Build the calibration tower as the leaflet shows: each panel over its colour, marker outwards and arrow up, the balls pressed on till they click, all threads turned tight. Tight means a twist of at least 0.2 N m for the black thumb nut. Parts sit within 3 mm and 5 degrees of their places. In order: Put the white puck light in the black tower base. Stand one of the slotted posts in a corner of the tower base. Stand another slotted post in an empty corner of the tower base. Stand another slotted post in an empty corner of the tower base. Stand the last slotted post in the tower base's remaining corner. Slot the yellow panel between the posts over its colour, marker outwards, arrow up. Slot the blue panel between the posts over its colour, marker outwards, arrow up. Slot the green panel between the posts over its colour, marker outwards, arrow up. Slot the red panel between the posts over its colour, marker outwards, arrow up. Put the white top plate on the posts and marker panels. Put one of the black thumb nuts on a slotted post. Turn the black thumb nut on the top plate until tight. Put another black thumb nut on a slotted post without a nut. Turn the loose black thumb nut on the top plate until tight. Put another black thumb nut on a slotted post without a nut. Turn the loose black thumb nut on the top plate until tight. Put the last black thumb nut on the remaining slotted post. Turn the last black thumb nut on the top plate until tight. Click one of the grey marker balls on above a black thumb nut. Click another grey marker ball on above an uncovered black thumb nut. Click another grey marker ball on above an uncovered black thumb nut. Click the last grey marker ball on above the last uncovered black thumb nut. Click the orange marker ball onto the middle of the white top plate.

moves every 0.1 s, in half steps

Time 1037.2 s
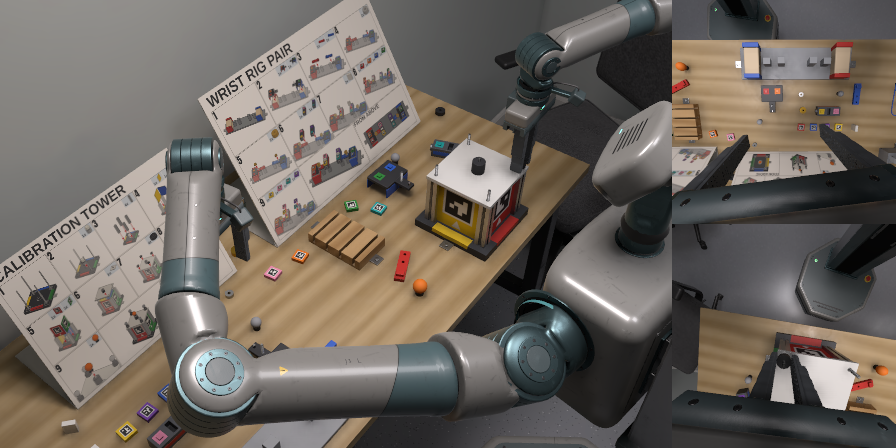C546 R590782565500600500430500428025e670705591 L445758467500600500449500414128e457710385

R499498498500644500500
R499498498500646500500e494478494
R499498498500646500500
R499498498500646500500e495472491
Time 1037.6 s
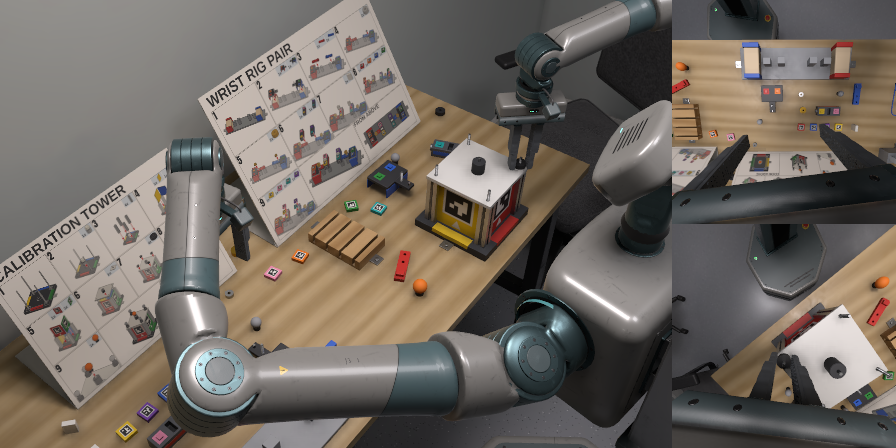C546 R590782565500600500400500504025e669702589 L445757467500600500449500414128e457710385

R499498498501646502500
R500498500501638502500
R500498500501600502500
hold
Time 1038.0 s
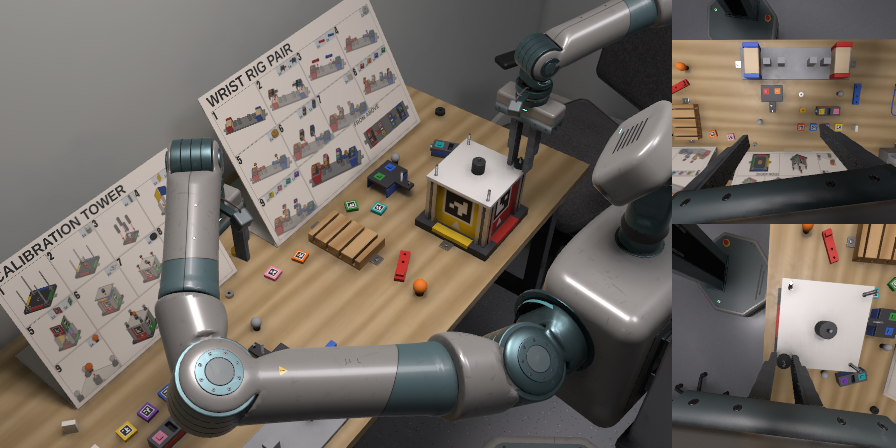C546 R589782565500600500431500572026e669698588 L445758467500600500449500414128e457710385

R502498499498522501500
hold
hold
hold
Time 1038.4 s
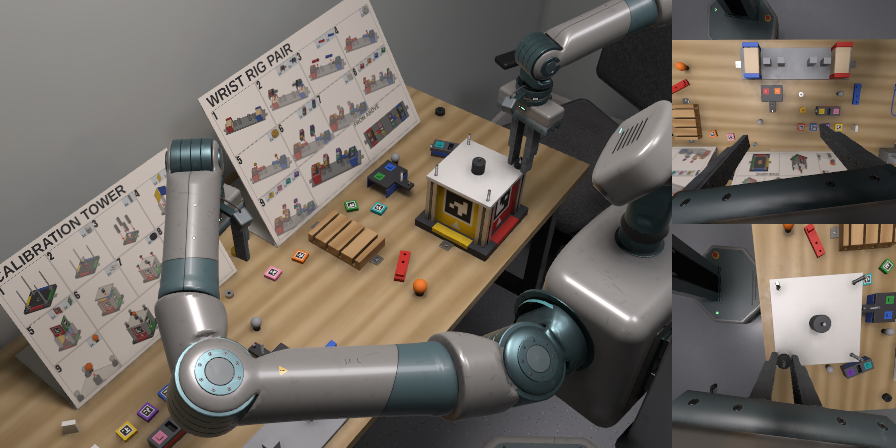C546 R589782565500600500438500578024e670698588 L445758467500600500449500414128e457710385

R502498499502456499510e494500501
R502498499502412499500
R502498499500380500500
R502498499500370500500e498520508
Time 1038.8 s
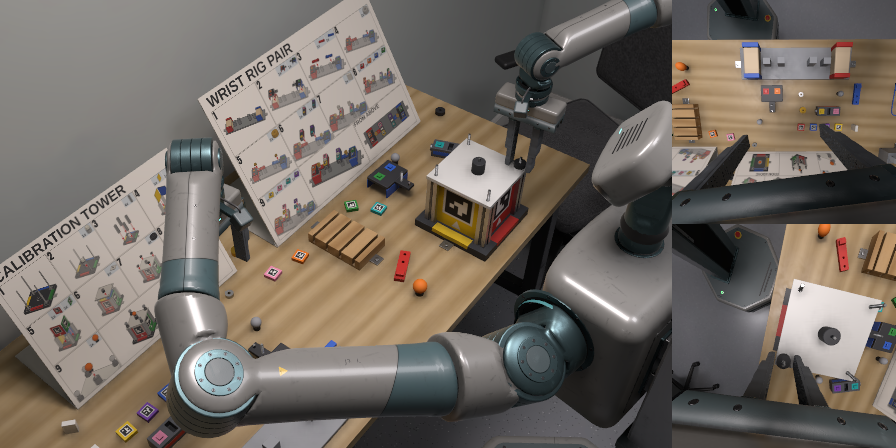C546 R589782565500600500413500549034e669700589 L444758467500600500449500414128e457710385

R502498499500368500500
R502500499500380500479
R502500499500452500500e498506504
R500500500500536500500
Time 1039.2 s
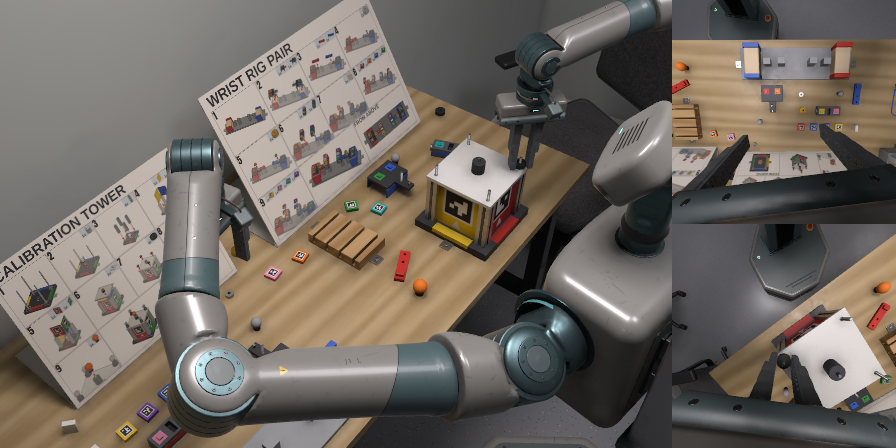C546 R590782565500600500401500489025e670702590 L445757467500600500449500414128e457710385

R500500500500598500500
R499500498500618500500e494480494
R499498498501590502500
hold
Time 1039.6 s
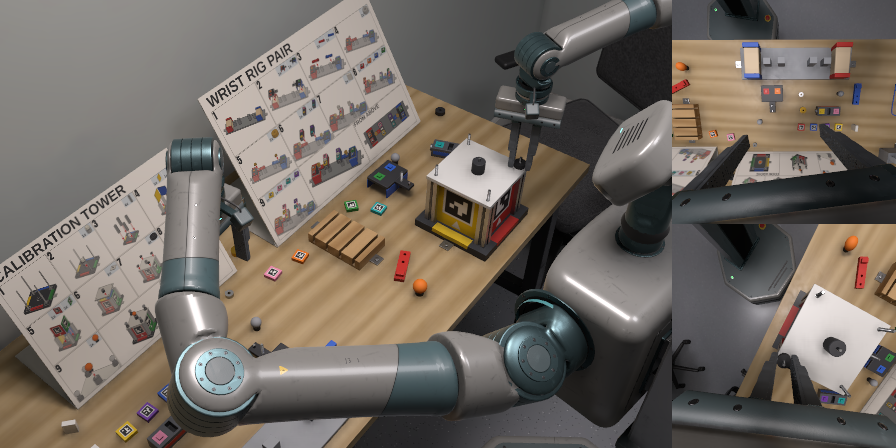C546 R590782565501600500408500540024e669700589 L445758467500600500449500414128e457710385

hold
hold
hold
hold
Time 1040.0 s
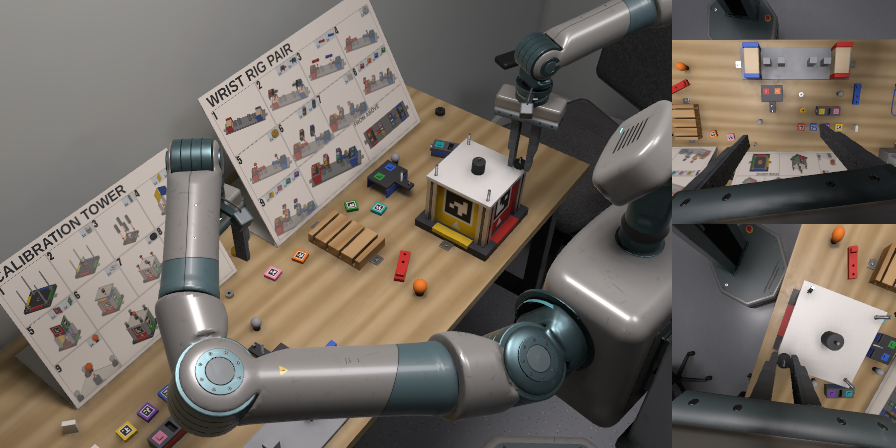C546 R590782565501600500412500547024e669699589 L445758467500600500449500414128e457710385

R499498498499506503511
hold
R499498498500504500500
R502498499500502500500
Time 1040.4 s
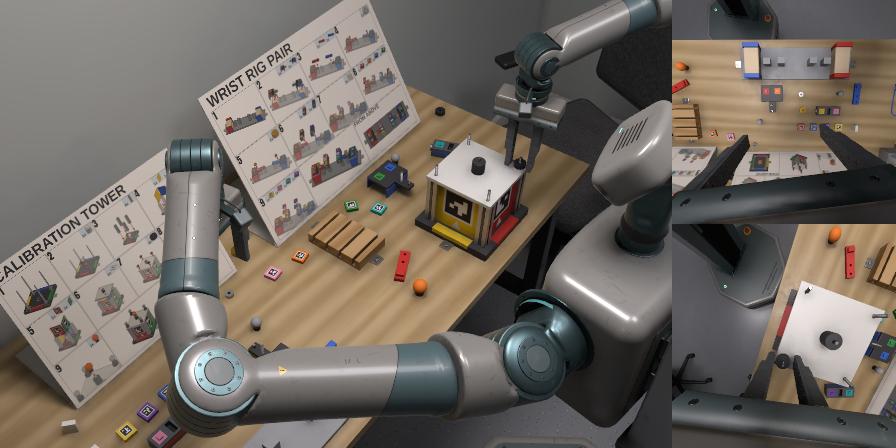C546 R589782565500600500412500548035e669699588 L445758467500600500449500414128e457710385

hold
hold
hold
hold
R503476498 L503508517505524504500
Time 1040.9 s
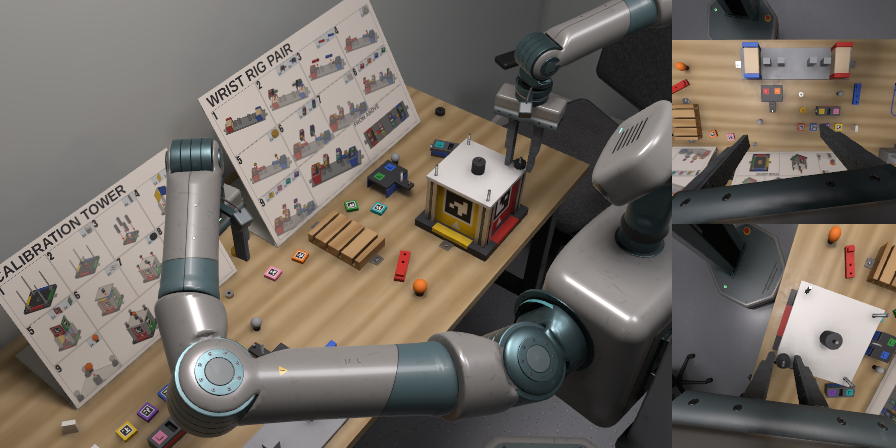C546 R589782565500600500413500549035e670699588 L445758467500600500449500414128e457710385

R503452498500496500500 L502518536509546511500e497502511
R506436499500478500500 L503524549510564517500
R512434500500458500500 L504526554509568520493
R519440501500444500500 L505526555509570523500
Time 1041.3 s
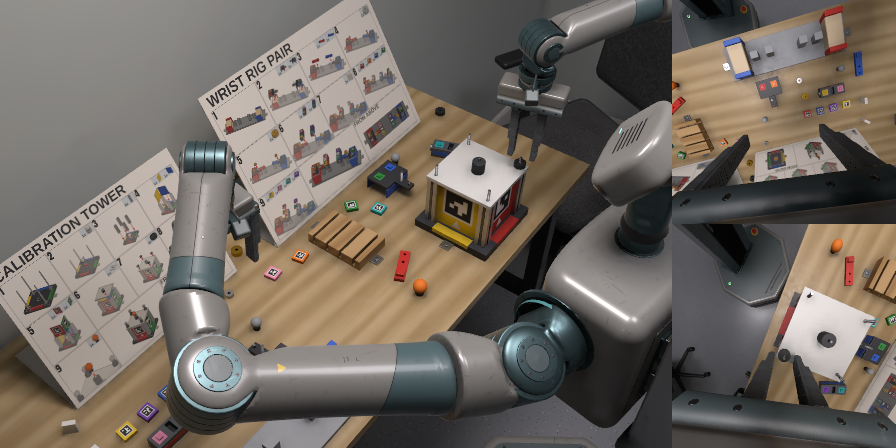C546 R590773565500600500408500539035e672697587 L445761474493600506425499434121e457710387

R523448500500438500500 L506528557507570524487
R528454500500434500500e525500492 L506526557505568525500
R531458501500434500500 L505526555505568525488
R537462499502434499500 L505526555504568526500
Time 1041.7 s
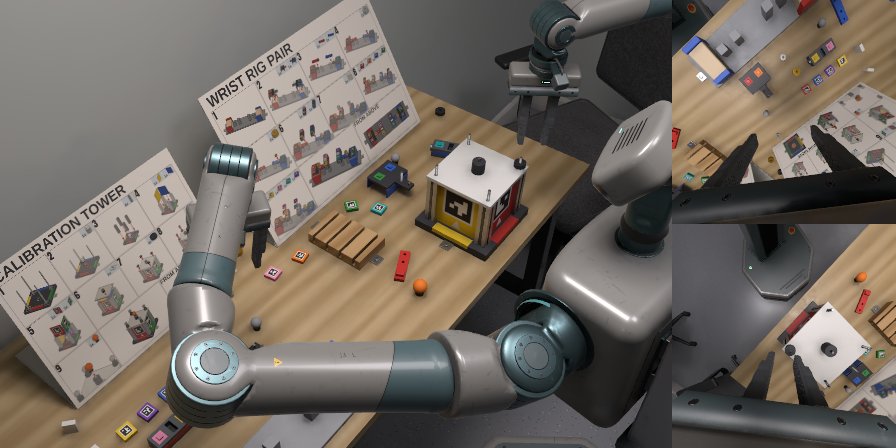C546 R594765565499600500400499503035e677697585 L445766484483598513406488469096e455712390

R541466499502434499500 L504526554500568528487e494506525
R545472501502434499500 L505526555498568529500e495502526
R548476502500434500500 L505526555497566530488
R550482503499434498500 L505526555496566533500
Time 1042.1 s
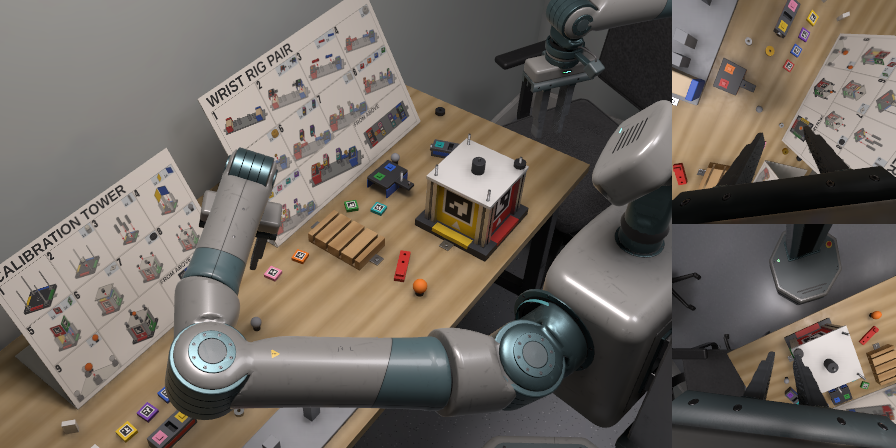C546 R600761565499600501405500469035e684700584 L446770492476595520403474503071e454713394

R551484500499432498500 L504526554494564534487
R551488500501432497500 L505524555492564535500
R549492501502436499500 L504524554492562535487
R535494500500456500500e528516493 L504524554491562536500e497506534
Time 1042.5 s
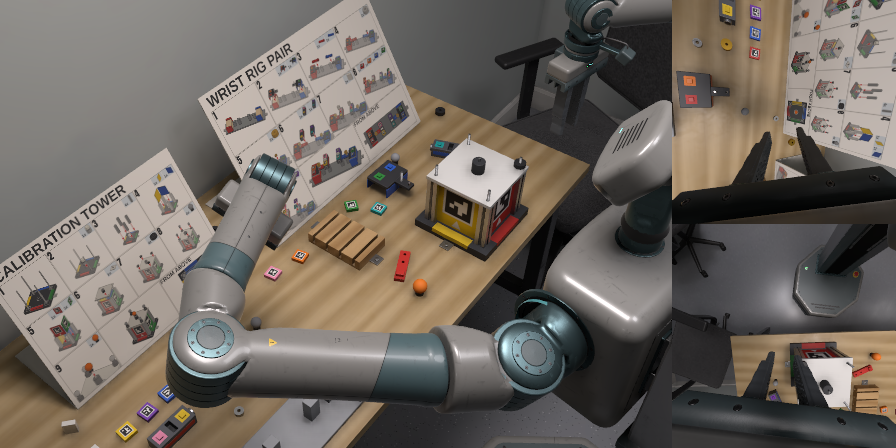C546 R609758566500600500427500432035e691706583 L446776503466590528421456543045e453715400

L505524555490562538491e497502539
R508498498 L504526554487560540500
L505526553485560541500
L504524554483558542500
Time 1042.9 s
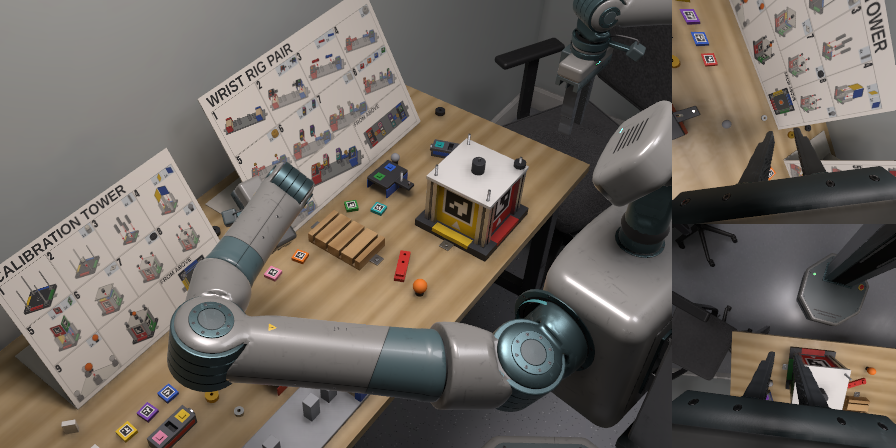C546 R612758566499600500434500425035e694707582 L446780512457583535453446570036e453715407

L504522554483556542500
L504524554481554543500
L502524555481554546500
L499524554479552547500e503498556
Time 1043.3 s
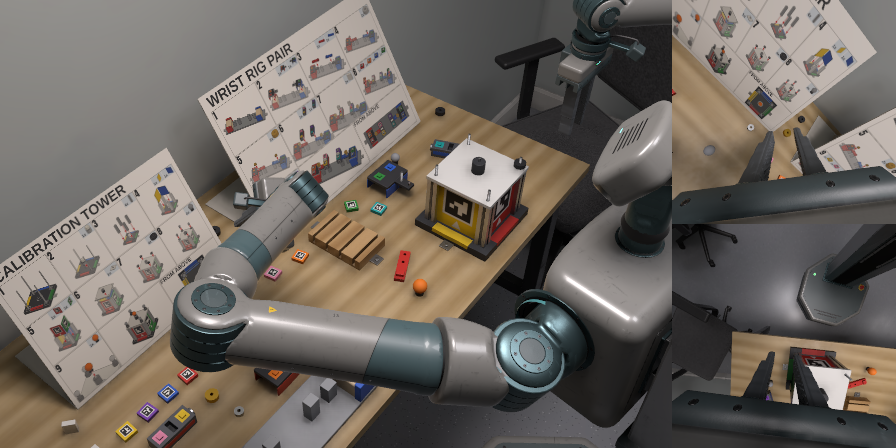C546 R612758566500600500434500425035e694707582 L447785522450576542492448585036e452716415

L496520556479552547500
L492520553477550548500
L489520553476548549500
L485518553474546550500
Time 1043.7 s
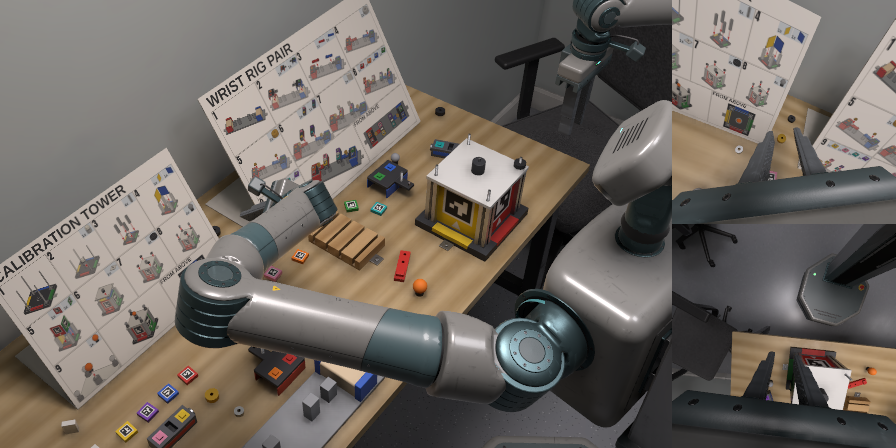C546 R612758566500600500434500425035e694707582 L446789531443567548531463588036e453716424

L480518553472544551500
L474516555472542551500
L464516558474538550500e509516559
L443518568481526534500e505534553
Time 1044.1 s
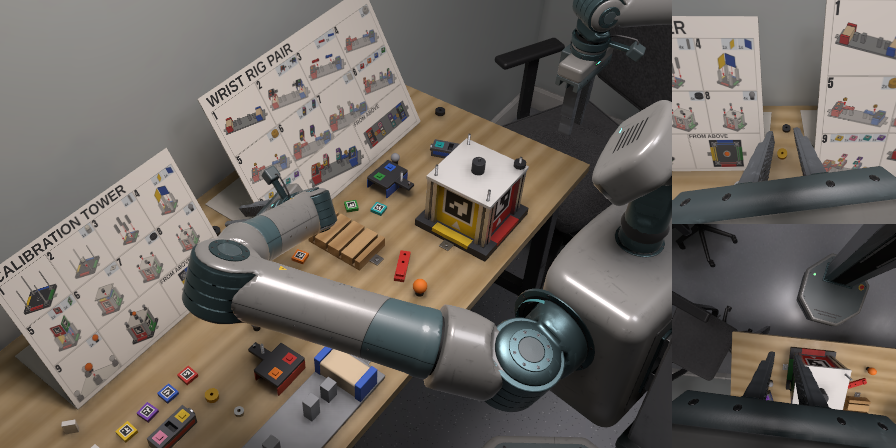C546 R612758566500600500434500425035e694707582 L441792541437557553559491580036e455716434

L423522578491514519500e505542553
L415530576e507542552
L424534563
L450540541
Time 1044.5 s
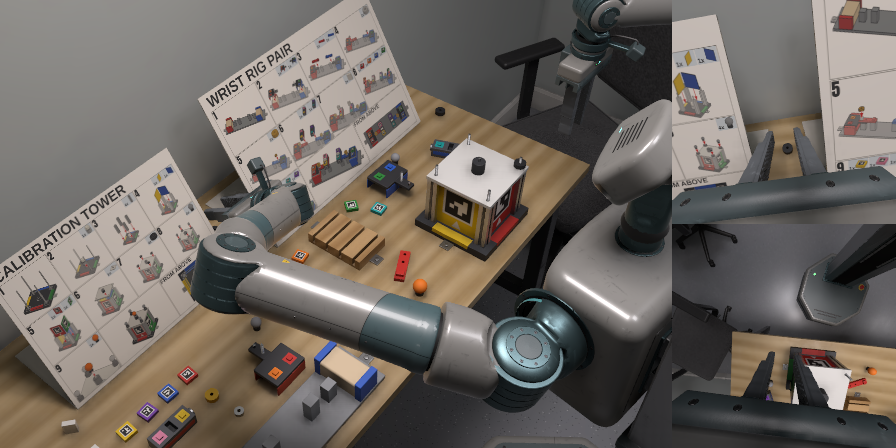C546 R612758566500600500434500425035e694707582 L428797554436554554565501576036e456722442

L474540520
L493534504
L499524498
L501514497
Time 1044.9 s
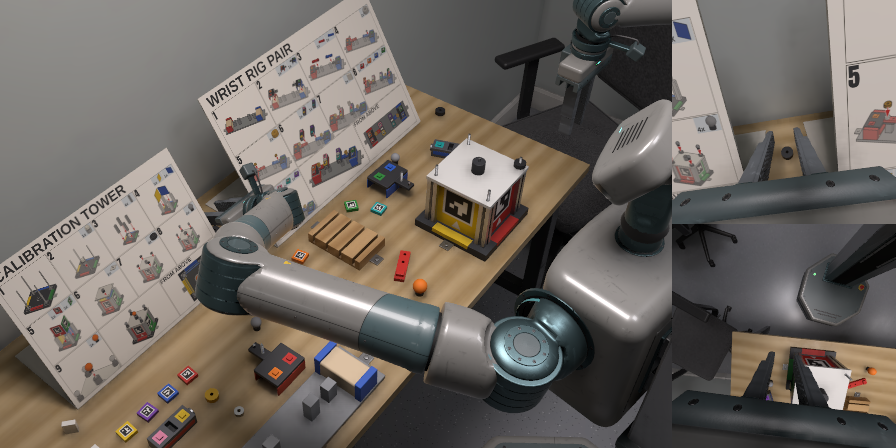C546 R612758566500600500434500425035e694707582 L425803556436554554565500576036e456727445

L501508497
L501504497
L499502498
hold
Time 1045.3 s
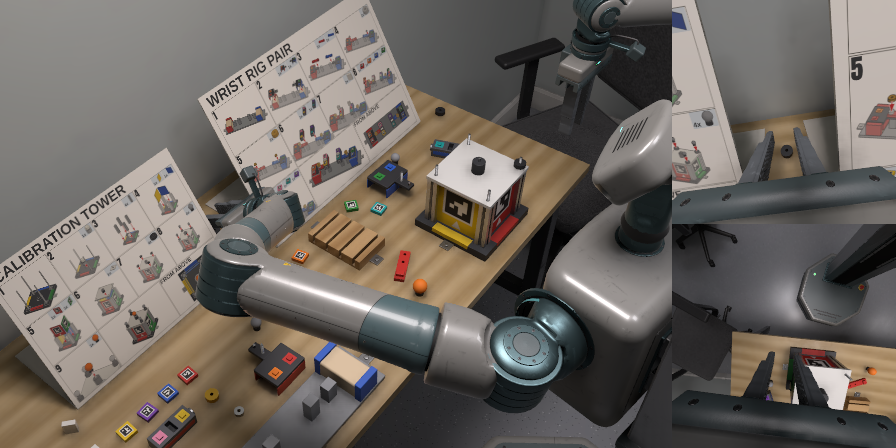C546 R612758566500600500434500425035e694707582 L425804556436554554564500576036e456728445

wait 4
L500498496
R498496497
hold
hold
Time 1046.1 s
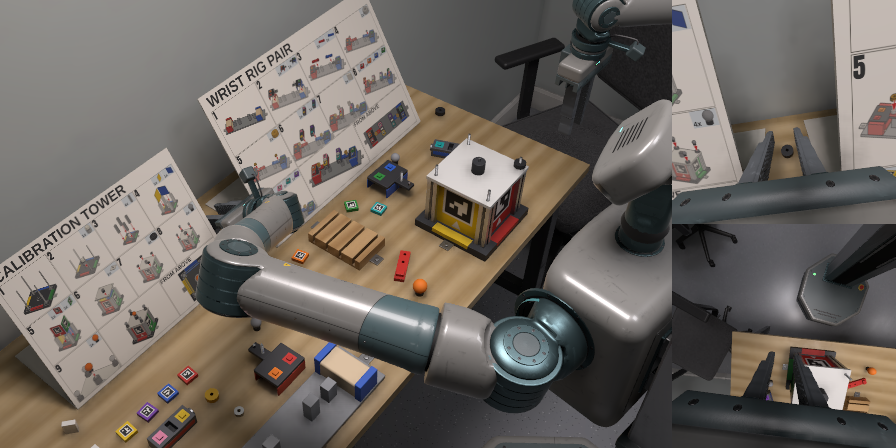C546 R611758566500600500434500425035e693706582 L425805556436554554564500576036e456728445

R501498497
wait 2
L499516498
L499532498
L500548500
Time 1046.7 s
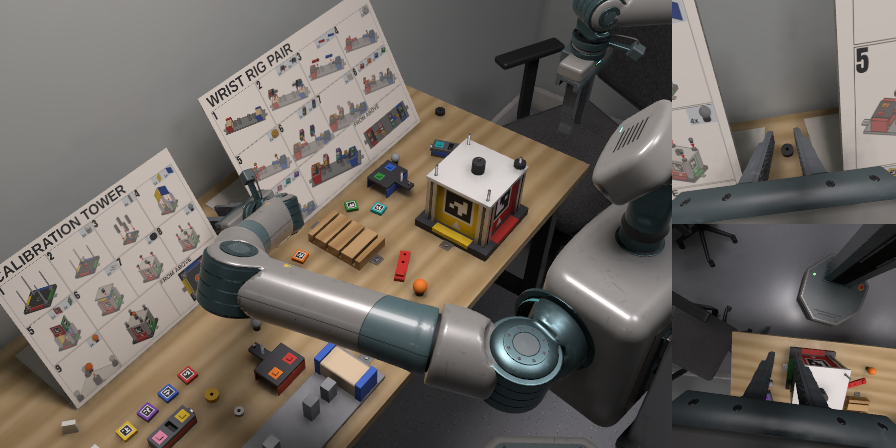C546 R612758566500600500434500425035e693707582 L425806556436554554564500576036e456730445

L500548500
L500542500
L501530497
L501518497
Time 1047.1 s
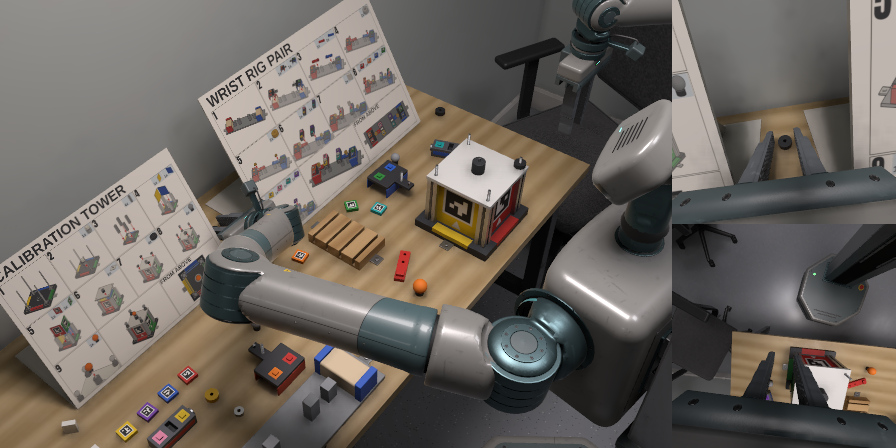C546 R611758566500600500434500425035e693707582 L425815557436554554564500576036e456735447

L501508497
hold
hold
hold
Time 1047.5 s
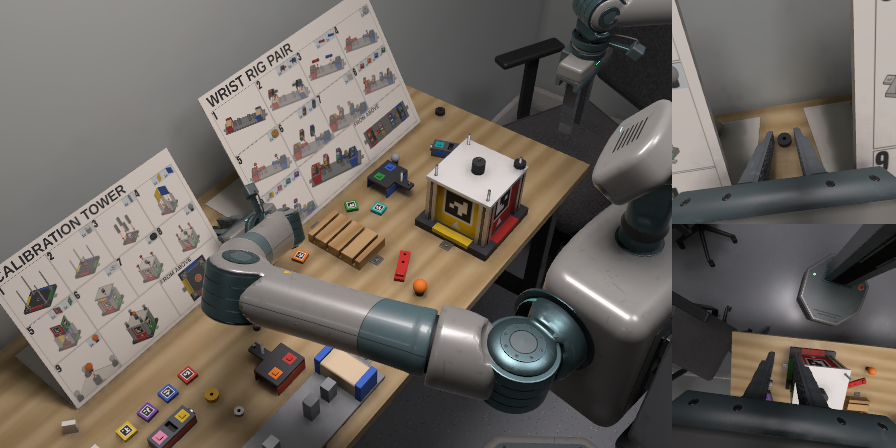C546 R611758566500600500434500425035e694707582 L425816557436554554564500576036e456736447

L501498497500500500464
hold
hold
hold
L499498498
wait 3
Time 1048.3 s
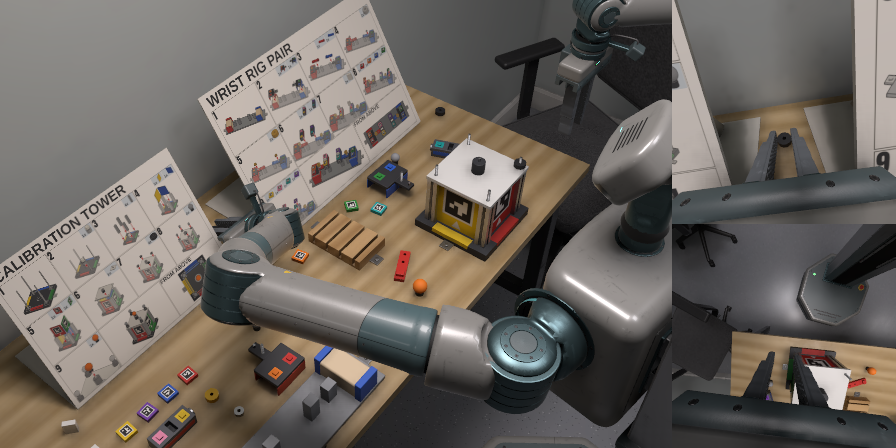C546 R611758566500600500434500425035e694707582 L425816557436554554564500576025e456736447

L504472495
L510446489
L531426470e496442477
L557420450e493440465
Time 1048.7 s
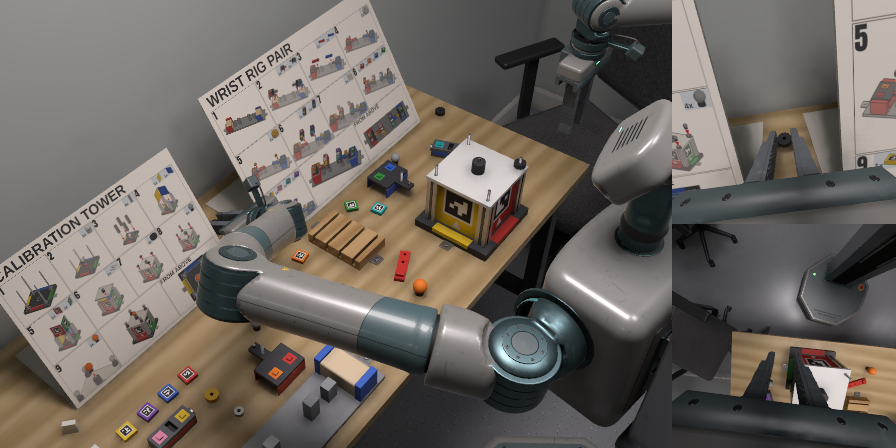C546 R611758566500600500434500425035e693707582 L426809555436554554565500576025e456732445

L576426432e492444454
L588432425499500498500
L600438430496506498500
L608442439492514495500
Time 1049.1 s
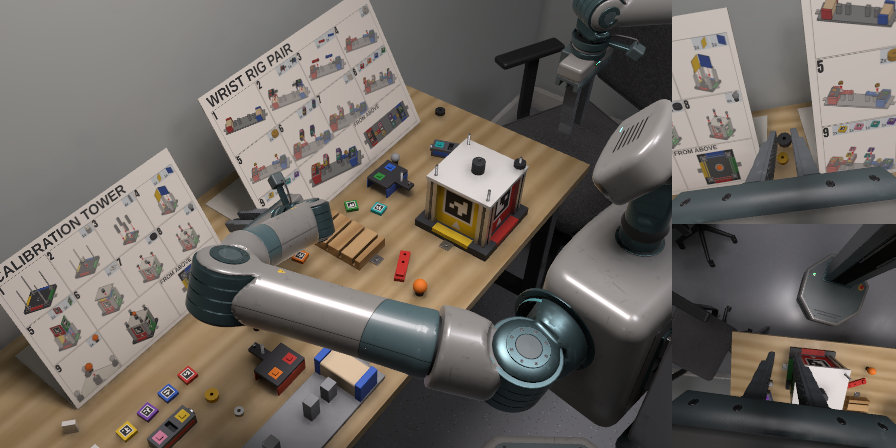C546 R611758566500600500434500425035e694706582 L443796543437555555566500575025e454722436

L619444458489526493500
L627444479488534491500
L633446498488538491500e515434494
L634448512489542493500
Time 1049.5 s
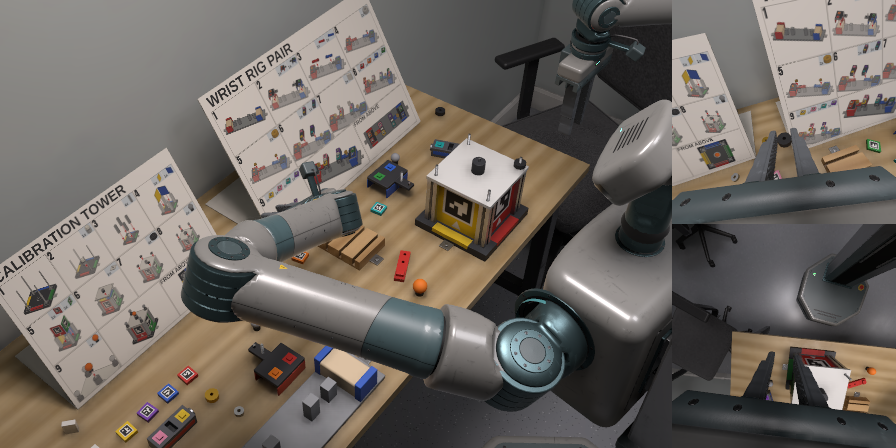C546 R611758566500600500434500425035e693706582 L464787539451561562579501561025e455713432

L637450524490544492500
R501498497 L637450531491544493500
L637450536494544494500
L637450536497544495500
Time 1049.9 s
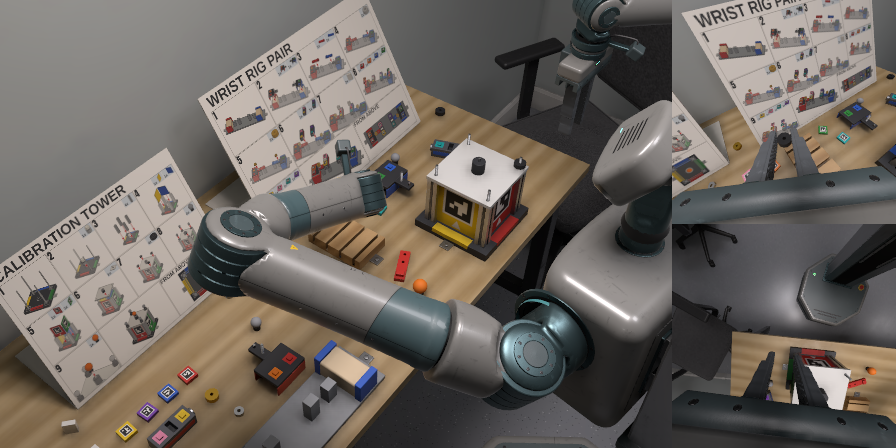C546 R611758566500600500434500425035e693707582 L483780544467565568590501543025e459703435

L635450537501544495500
L635450537504544495500
L633450538505544497500
L635448537508544498500
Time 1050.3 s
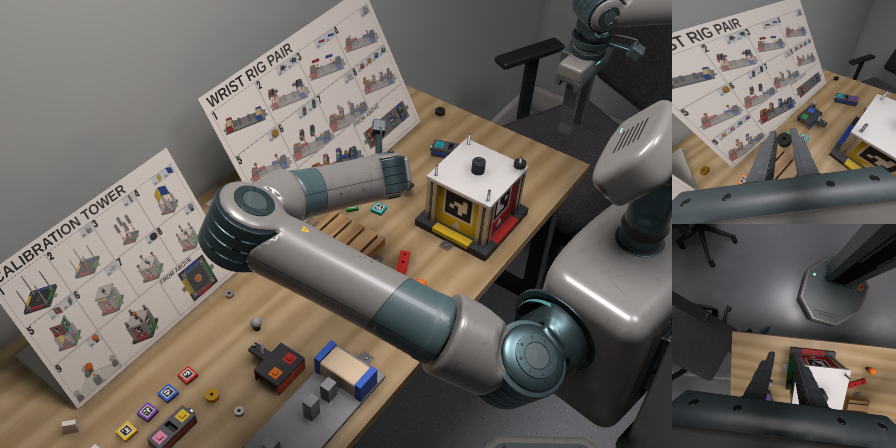C546 R612758566500600500434500425035e693707582 L509771552489565575599499516025e463697441

L634446535511544498500e525474539
L634448535513544499500e524480541
L634450535516544500500
L629458533516540500500
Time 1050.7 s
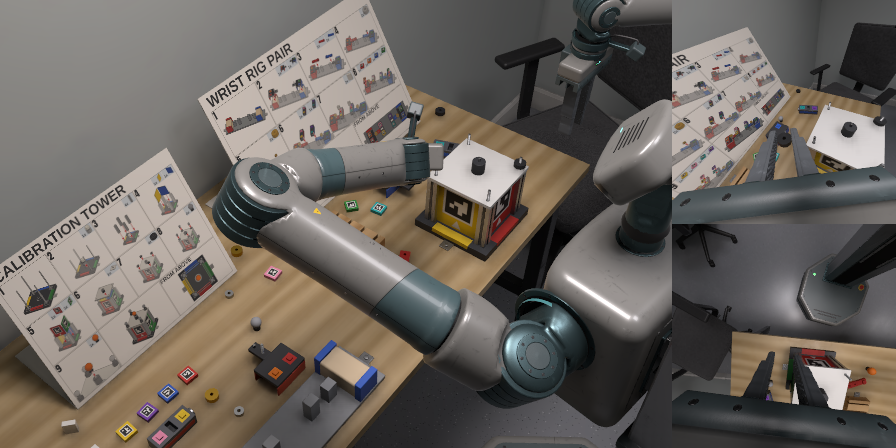C546 R612758566500600500434500425035e693706582 L532763558508559580600499491025e468693448

L612484529514532501500
L587516521512522500500
L554536513
L525544504
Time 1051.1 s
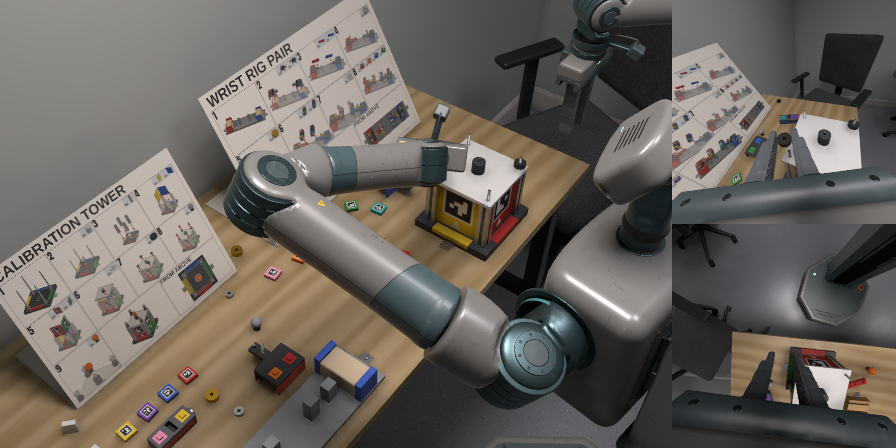C546 R612758566500600500434500425035e693706582 L545764562518555582598500479025e470698458

L508536498502502499500
L502526496
L500514496
L501508497
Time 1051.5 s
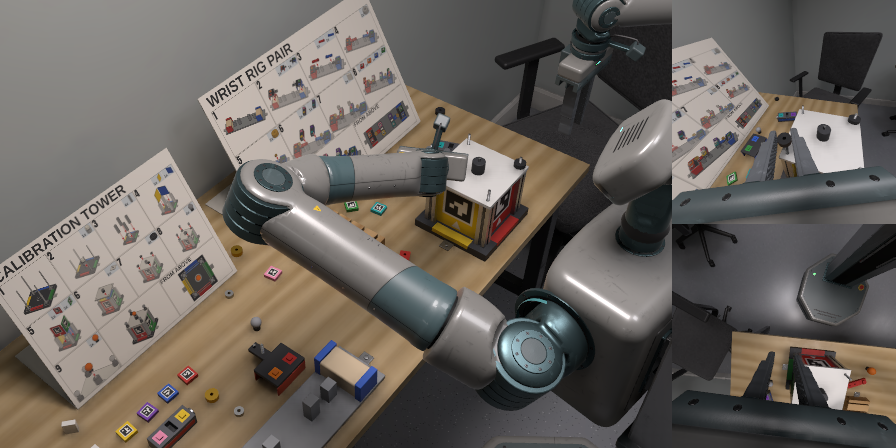C546 R612758566500600500434500425035e693706582 L546770562519554582597500478025e469704460

L501504497
hold
L498500497
hold
hold
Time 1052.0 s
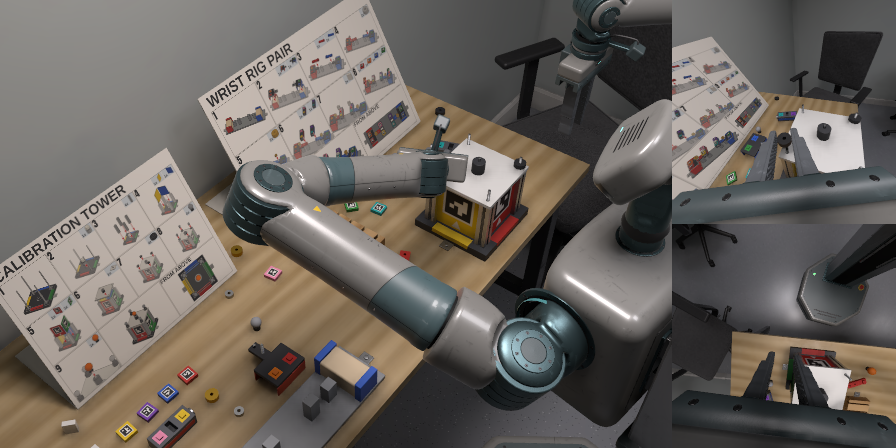C546 R612758566500600500434500425035e693706582 L546770562519554582597500478025e468704460

hold
L501504497
L501510497
L501514497
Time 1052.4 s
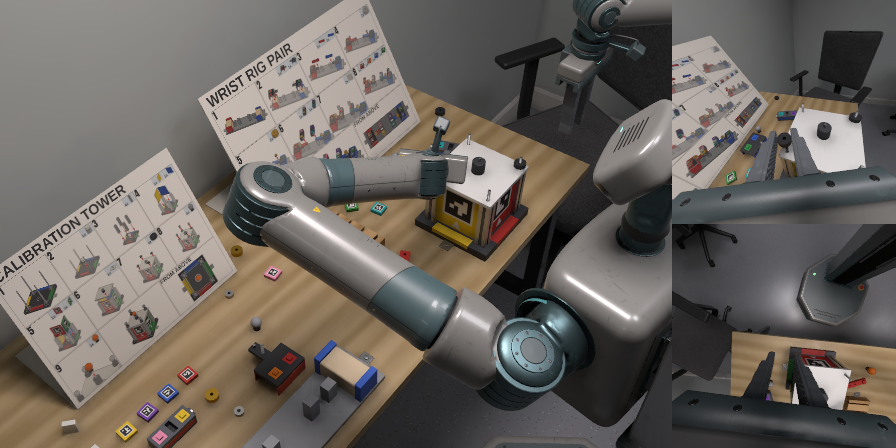C546 R612758566500600500434500425035e693706582 L546771562519554582598500478025e468705460

L501514497
L501514497
L500514496
hold
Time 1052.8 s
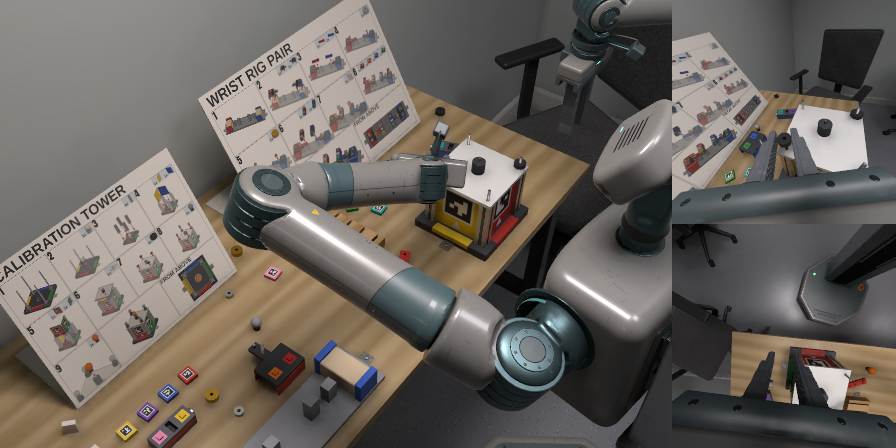C546 R612758566500600500434500425035e693706582 L546774562519554582598500478025e468708461

hold
hold
L501498497501500502500
hold
hold
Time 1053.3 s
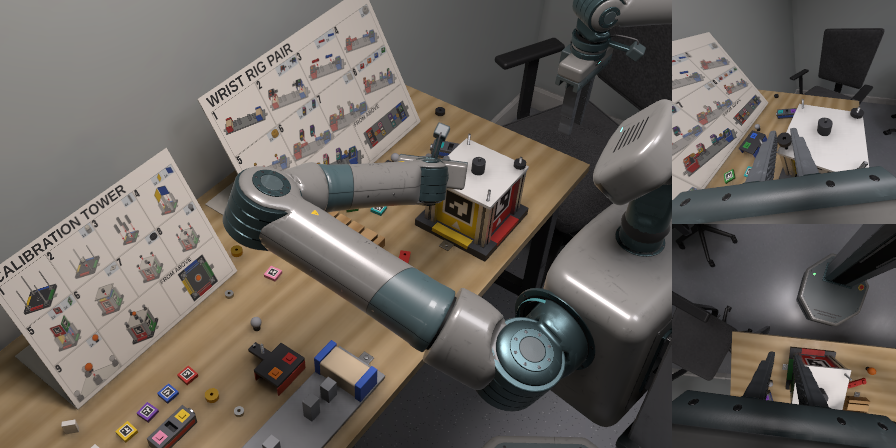C546 R612758566500600500434500425035e693706582 L546774562518554582597501478025e468708461

hold
L501506497
L501516497
L498522497
L498522497
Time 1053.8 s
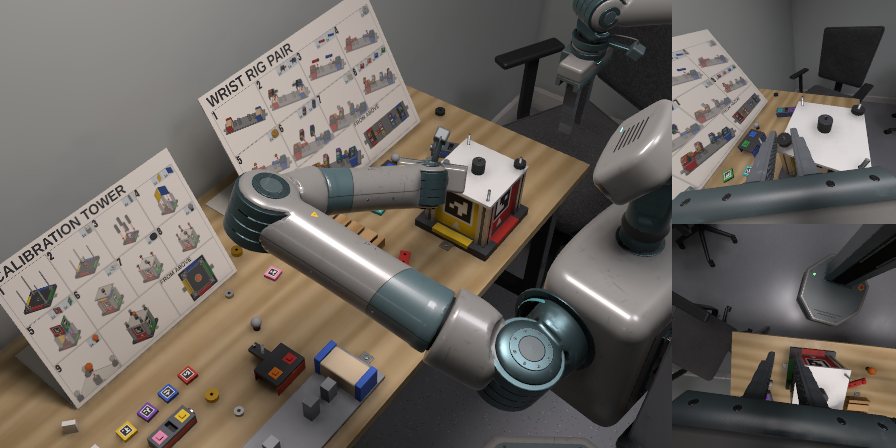C546 R612758566500600500434500425035e693706582 L546777562518554582597501478025e467711462

L498514497
hold
hold
hold
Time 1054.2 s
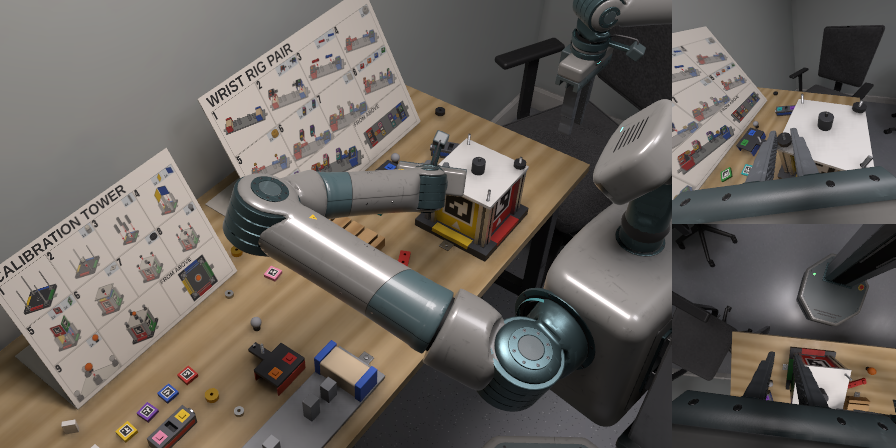C546 R612758566500600500434500425035e693706582 L546779562519554582597500478025e467713462

L498498497500500500510
L498498497500500500509
hold
hold
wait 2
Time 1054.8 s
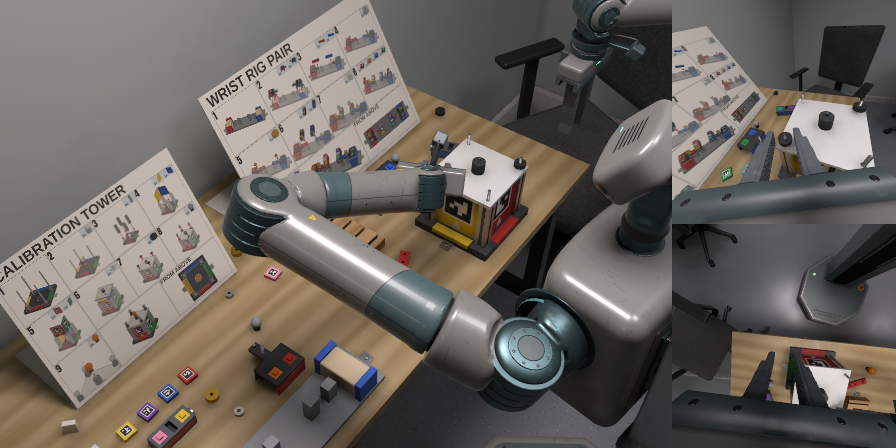C546 R612758566500600500434500425035e693706582 L546779562519554582597500478034e467713462

hold
L501498497
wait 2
L499492498495490496506
L497486499490480492500
L497486499482466485500
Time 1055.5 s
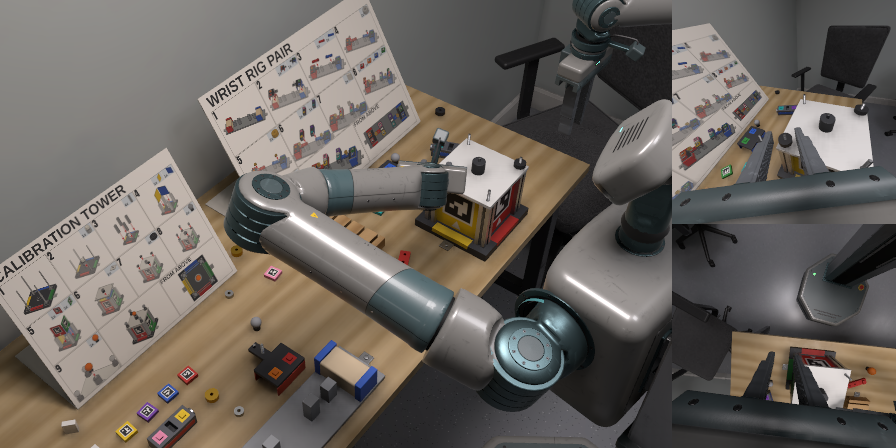C546 R611758566500600500434500425035e693706582 L546778562516555582598498482040e468711463

L495494499474454480500
L495498499468446477500
L494502497467442475500
L494500497467440475500
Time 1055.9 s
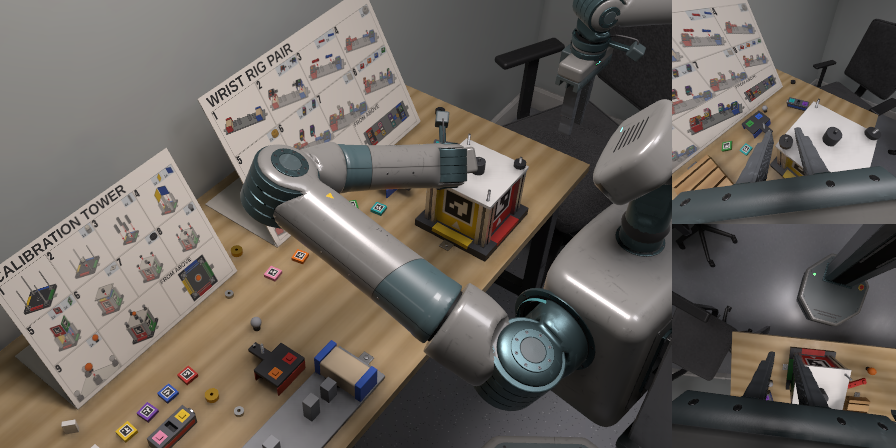C546 R612758566500600500434500425035e693706582 L545778562502567574598484512040e475704471

L495502496467440475500
L497500495467440475500
L499500494467442475500
L500500493467442475500
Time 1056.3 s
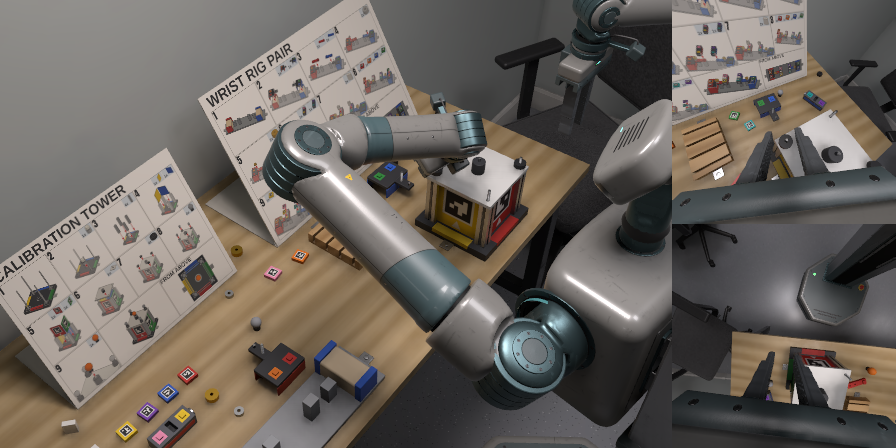C546 R612758566500600500434500425035e693706582 L544778562489581558584477548040e483699478

L499500491467442475500
L500500493466440474500
L502498492466442474500
L505498492467442475500
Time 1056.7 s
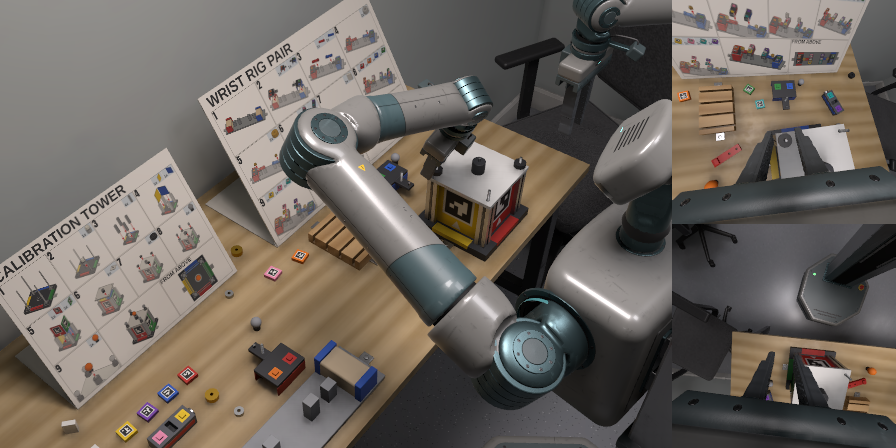C546 R612758566500600500434500425035e693706582 L544779561486592536559478578040e489699483

L505498492467442475500
L507498491467442475500
L507498491467442475500e524520530
L508498493471446478500e522520526
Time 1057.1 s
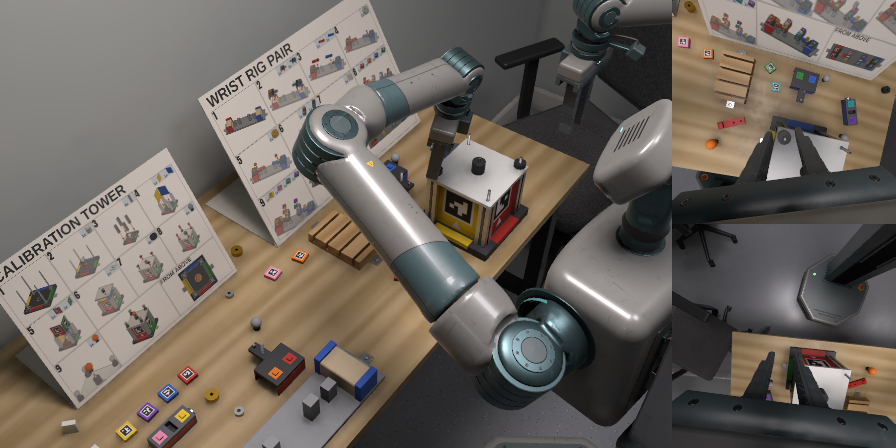C546 R612758566500600500434500425035e693706582 L545779561492599513526490596040e494702489

L506502494474454480500e519522524
L504512495483470487500
L502522496
L501518497
